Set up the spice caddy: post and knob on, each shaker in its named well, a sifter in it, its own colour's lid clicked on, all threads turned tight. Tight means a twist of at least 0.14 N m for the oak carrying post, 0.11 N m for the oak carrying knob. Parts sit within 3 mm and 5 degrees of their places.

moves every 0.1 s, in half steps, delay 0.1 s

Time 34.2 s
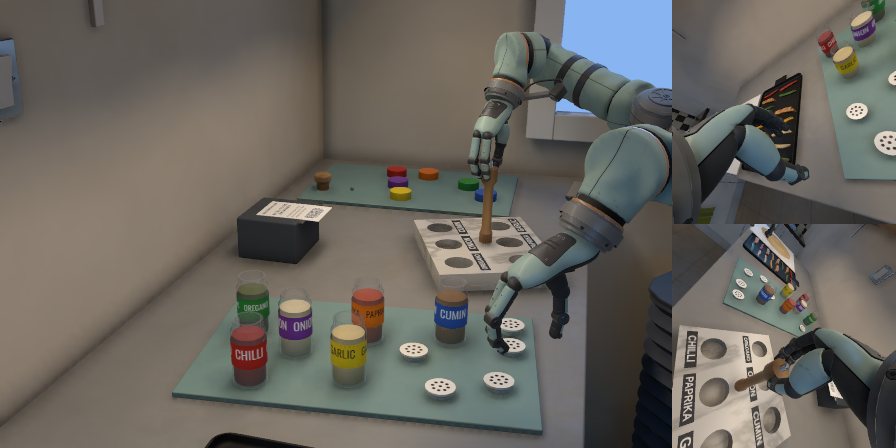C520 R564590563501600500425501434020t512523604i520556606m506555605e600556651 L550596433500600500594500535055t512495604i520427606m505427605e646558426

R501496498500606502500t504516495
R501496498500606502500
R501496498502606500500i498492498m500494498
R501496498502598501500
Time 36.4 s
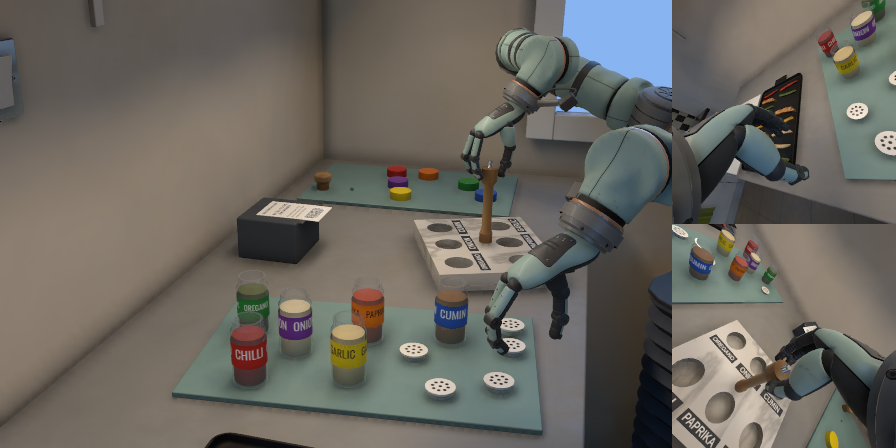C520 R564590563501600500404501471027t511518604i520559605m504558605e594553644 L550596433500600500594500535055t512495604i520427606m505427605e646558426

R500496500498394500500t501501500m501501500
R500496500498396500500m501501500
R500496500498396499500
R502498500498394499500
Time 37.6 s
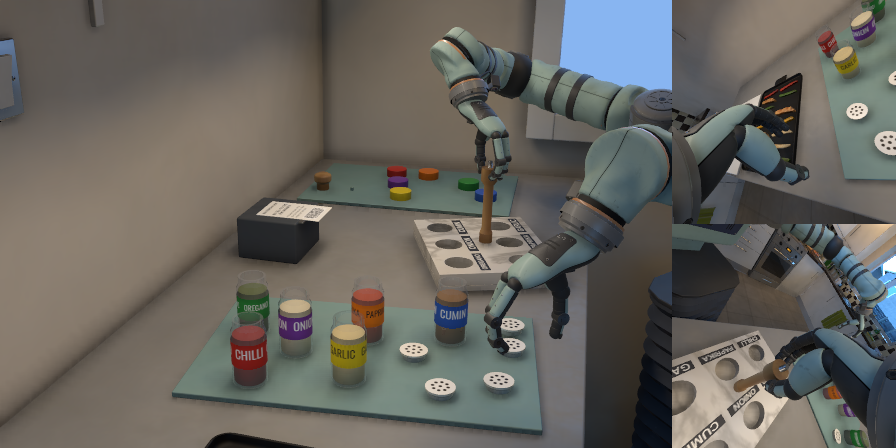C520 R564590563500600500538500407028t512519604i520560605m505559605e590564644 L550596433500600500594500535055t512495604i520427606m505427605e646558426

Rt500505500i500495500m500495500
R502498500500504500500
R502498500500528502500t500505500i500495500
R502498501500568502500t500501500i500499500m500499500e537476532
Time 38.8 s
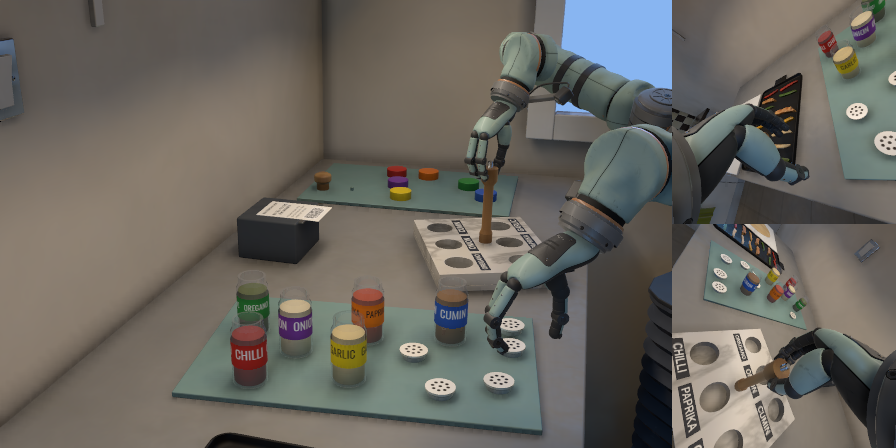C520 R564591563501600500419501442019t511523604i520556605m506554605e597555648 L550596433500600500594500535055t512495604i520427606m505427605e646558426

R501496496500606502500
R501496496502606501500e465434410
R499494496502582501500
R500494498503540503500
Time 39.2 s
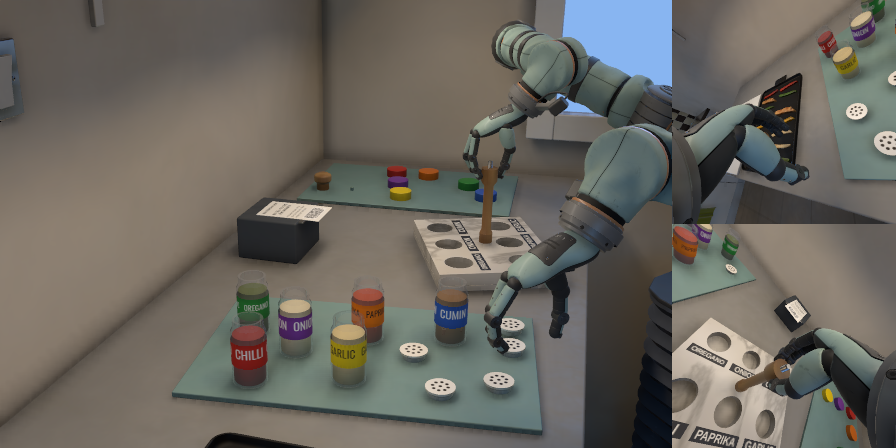C520 R564591563501600499404501527019t510522604i520555605m506554604e588546632 L550596433500600500594500535055t512495604i520427606m505427605e646558426

Rt508518495m499494498
hold
hold
R502498500500500500500
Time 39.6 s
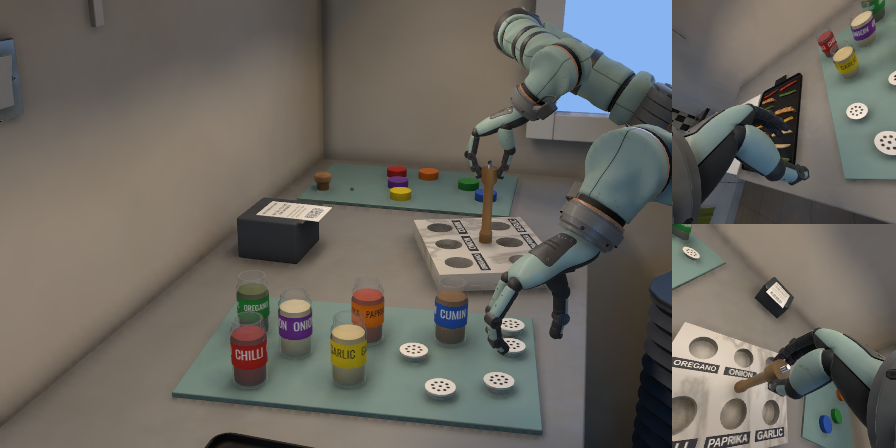C520 R564591563500600500410500544019t510522604i520555605m505554605e588542627 L550596433500600500594500535055t512495604i520427606m505427605e646558426

hold
hold
hold
R500496498502498500500t504511498i499495499m500497499
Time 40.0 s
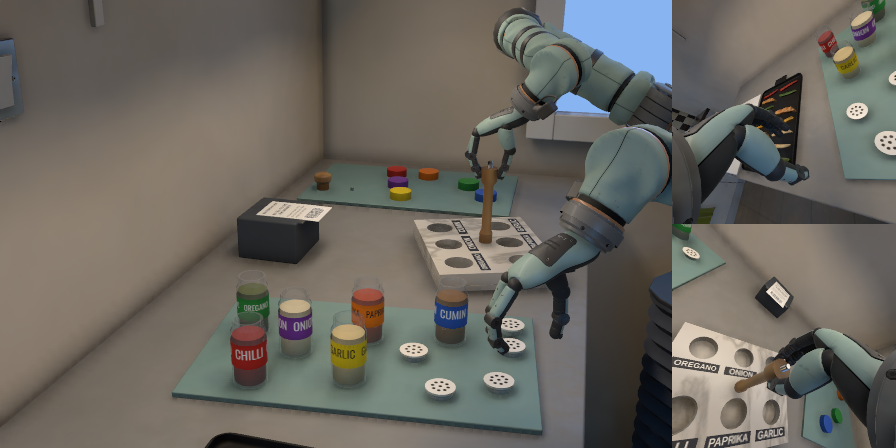C520 R564591563500600499410500544019t511522604i520555605m505554605e588542628 L550596433500600500594500535055t512495604i520427606m505427605e646558426

R499496496t501502500i500499500m500499500
R499496496500496500500t500499500i500501500m500501500
R500496498500488500500t500499500i500502500m500502500
R500496500502454500500t501499500i500503500m500502500
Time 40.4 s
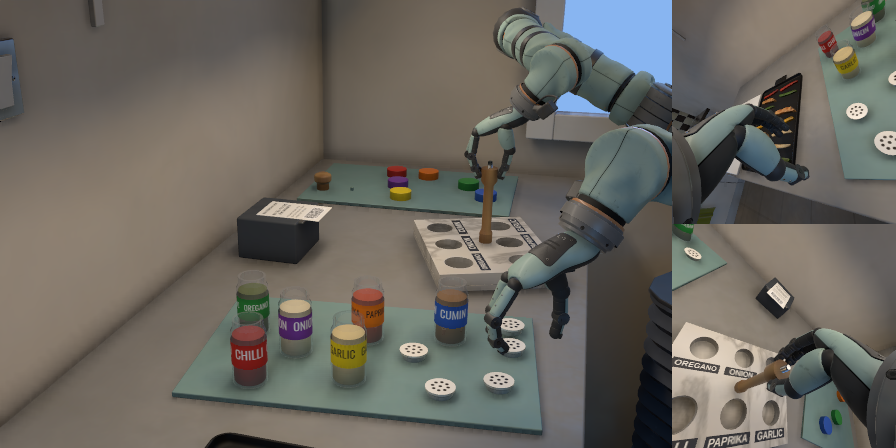C520 R564591563500600500410500543021t510521605i520556606m505555605e587542628 L550596433500600500594500535055t512495604i520427606m505427605e646558426

R502496500500416500500t501498500i500503500m500503500
R503498503500400500500
R503498505500396500500
R502496501500394500500i500501500
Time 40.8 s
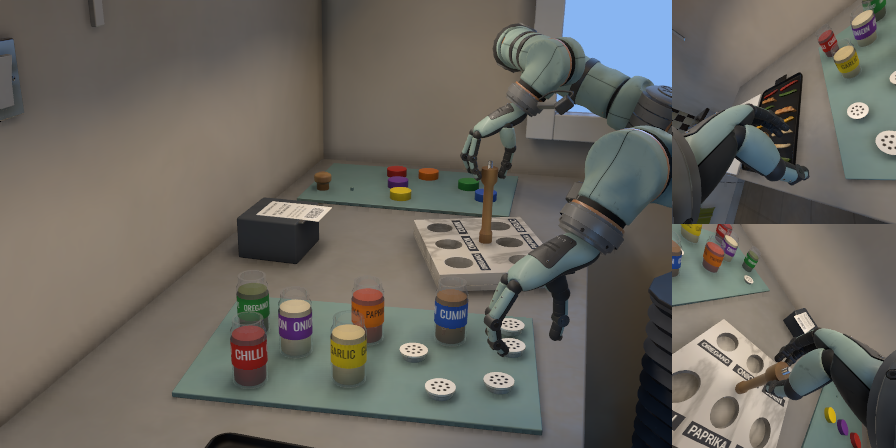C520 R564591563500600500400500491027t511518605i520559606m505558605e591551640 L550596432500600500594500535055t512495604i520427606m505427605e646558426

R500496500500392500500t501501500
R500496500498394500500
R500496500498396500500m501501500
R500496500498394499500
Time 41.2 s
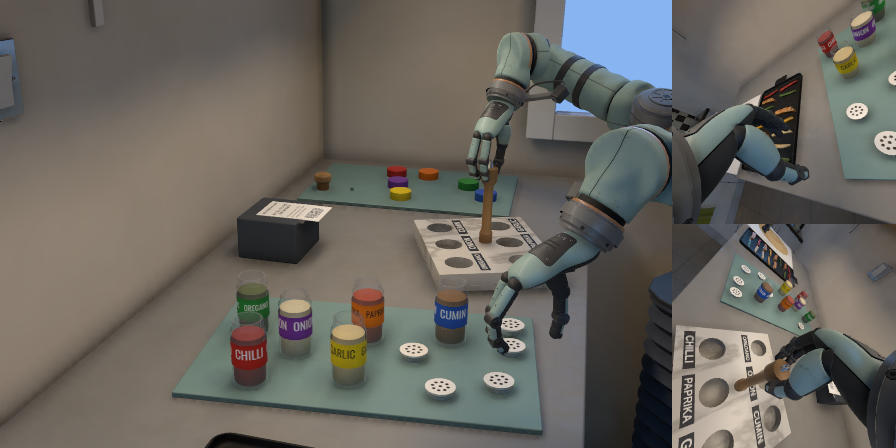C520 R564591563500600501437501422028t512518605i520559606m505559605e600556651 L550596433500600500594500535055t512495604i520427606m505427605e646558426

R500498500498394499500t501500500
R502498500498394500500
R504496499500402500500
R504496499500438500500
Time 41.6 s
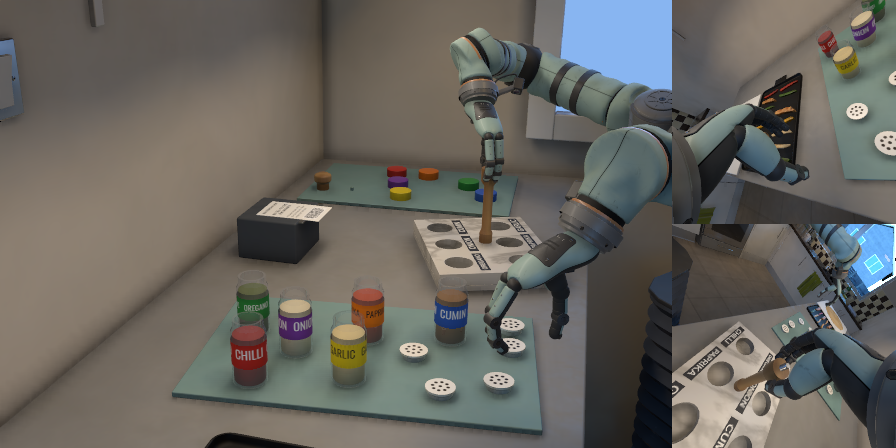C520 R564591563500600500511500401028t512519605i520560606m506559605e594561648 L550596433500600500594500535055t512495604i520427606m505427605e646558426

hold
hold
hold
R502498500
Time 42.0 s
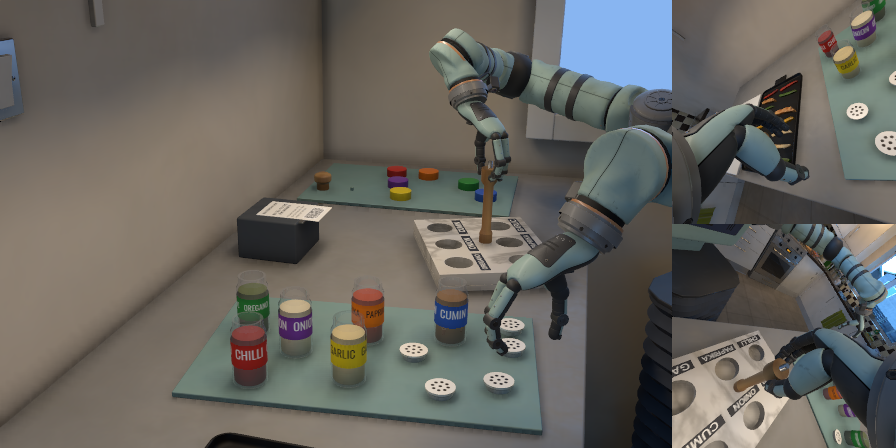C520 R564590563500600499538499407028t513519605i520560606m506559605e590564644 L550596433500600500594500535055t512495604i520427606m505427605e646558426

hold
R500498500t500506500i500494500m500495500
R500496500500502500500
R502496500500528500500t500506500i500493500e513486509
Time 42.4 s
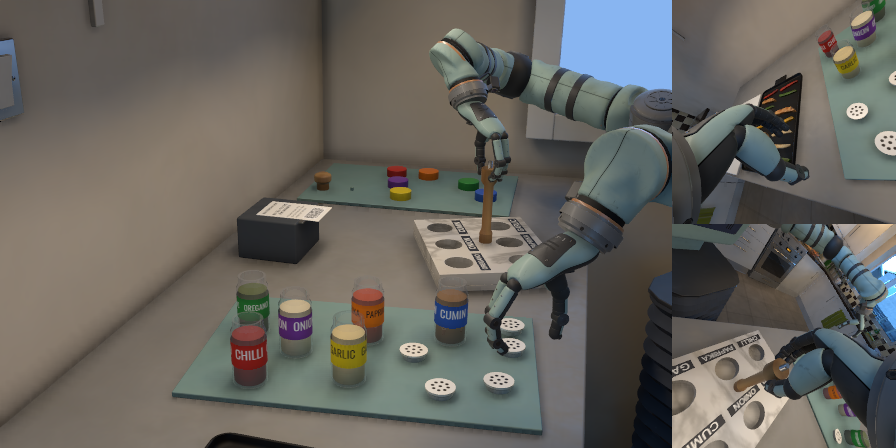C520 R564591563500600500538500407026t513520605i520559606m506559605e590564644 L550596432500600500594500535055t512495604i520427606m505427605e646558426

R502498500500568502500t500502499i499497499m499500500
R502496501500596502500t501508498i499495498m500498499
R504496501500604500500t503514496i498492497m500495498
R504496499498604500500t504518494i498490497m500493497
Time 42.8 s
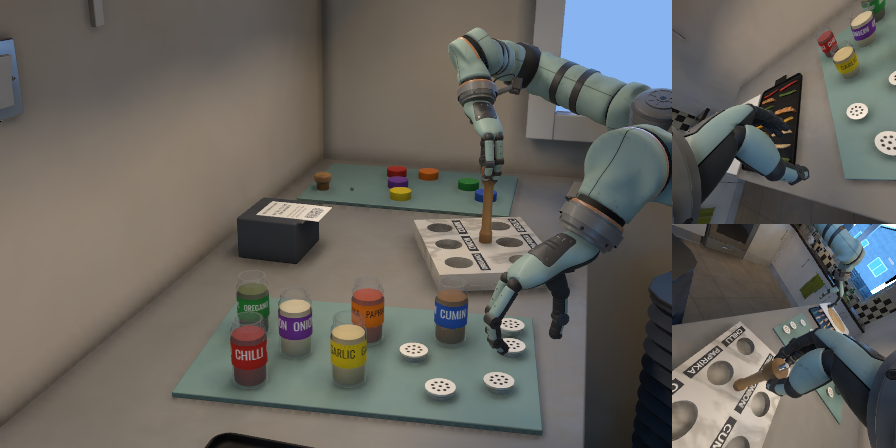C520 R564591563500600501494501400021t511522605i520556606m505555605e597559649 L550596433500600500594500535055t512495604i520427606m505427605e646558426

R503496497498604500500t504517495
R503496497500604500500t504518495
R503496495500604500500t505517495
R503496495500606502500m500496499
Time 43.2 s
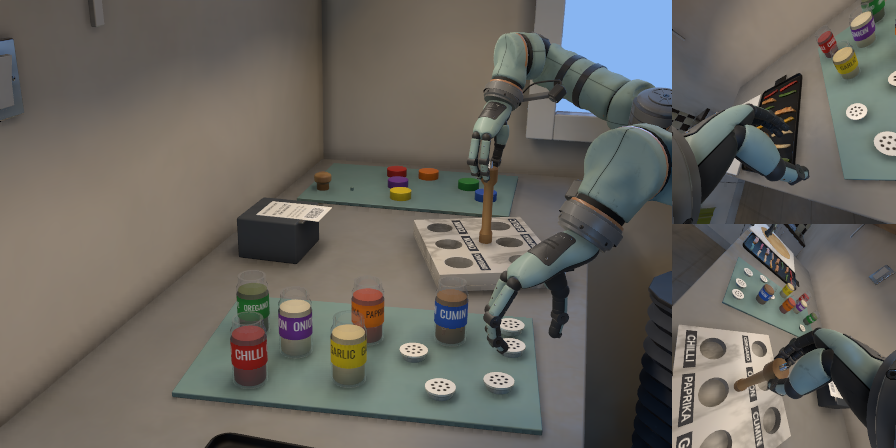C520 R564591563501600500425501434019t510523604i520555605m505553604e599555650 L550596433500600500594500535055t512495604i520427606m505427605e646558426

R501496496500606502500
R500496494502606501500
R500496494502606501500
R499494494503582503500t508518495
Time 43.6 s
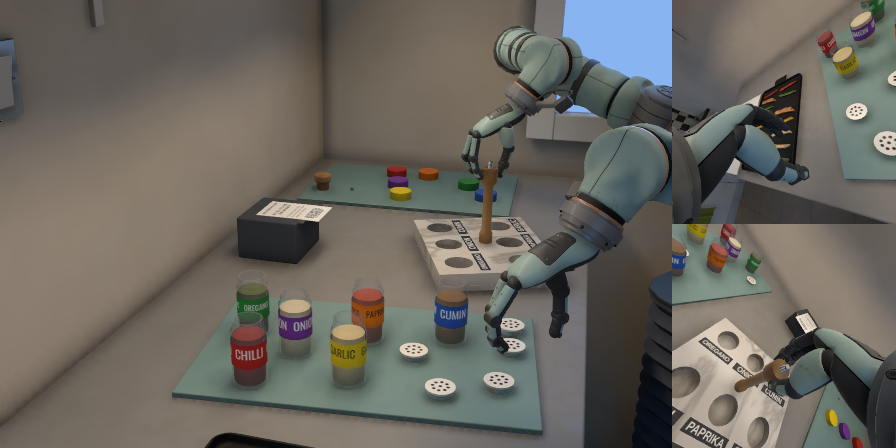C520 R564591563501600499400501508019t509522604i520555605m505553604e589550637 L550596433500600500594500535055t512495604i520427606m505427605e646558426

R499494496503538503500
hold
hold
R502498500500500500500t510519495m499495498
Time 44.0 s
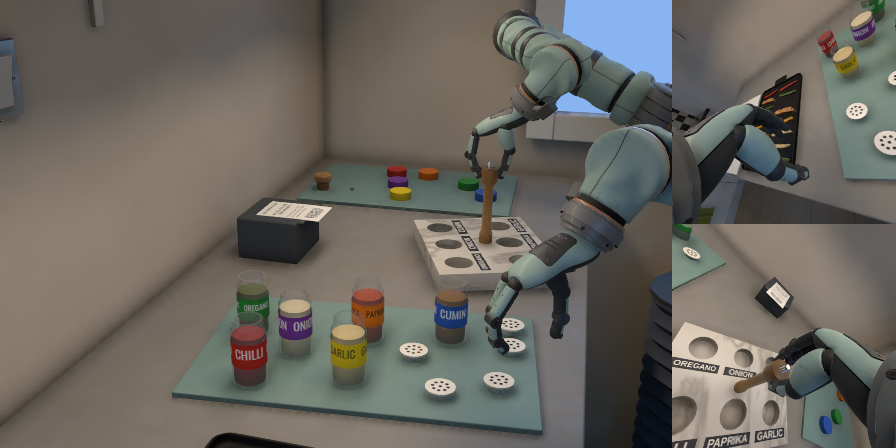C520 R564591563499600500410500544019t509522604i520554605m505553605e587542628 L550596433500600500594500535055t512495604i520427606m505427605e646558426

hold
hold
hold
R497496495502498500500t507516496i499492498m500497499
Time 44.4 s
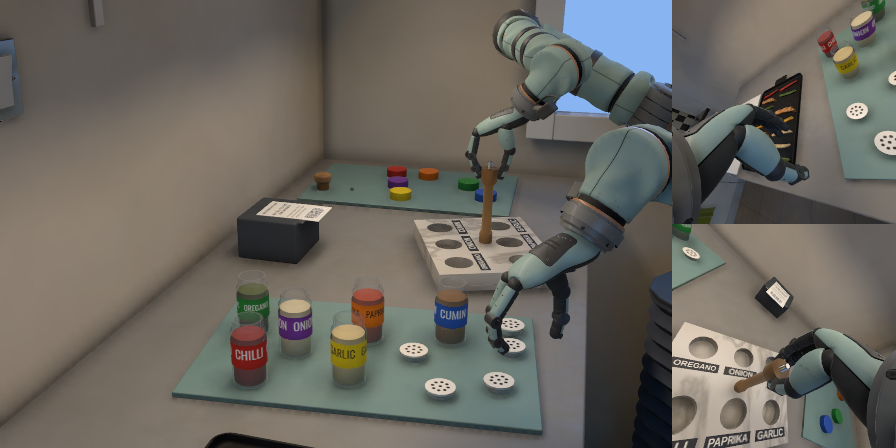C520 R564591564499600499410500544019t511522604i520555605m504553604e587542628 L551596433500600500594500535055t512495604i520427606m505427605e646558426

R496494493t503507498i500497499m500499499
R497496495502496500500t499500500i500501500m500501500
R497496495502488500500t500499500m500501500
R499496496500454500500t501499500i500503500m500502500
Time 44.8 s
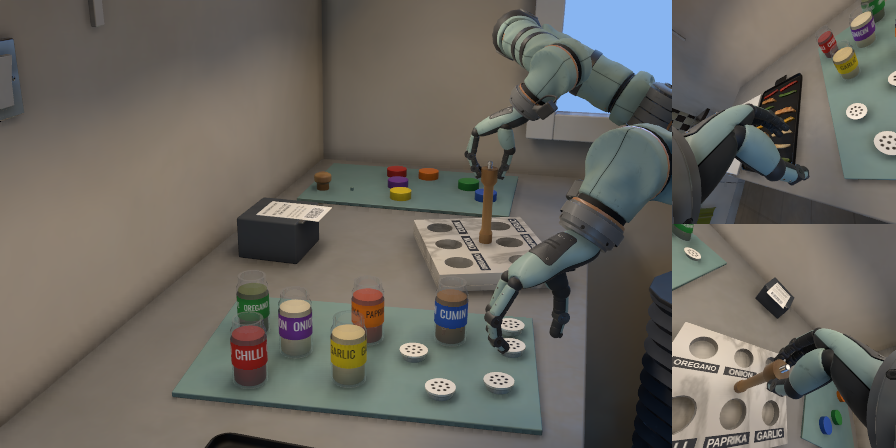C520 R564591563500600500410500543020t510521605i520555605m504553604e587543628 L551596433500600500594500535055t512495604i520427606m505427605e646558426

R501496498500416500500t502499500i500503500m500502500
R503496503500400500500t502499500i500504500m500502500
R503496505500396500500m500502500
R503496503500394500500t500500499
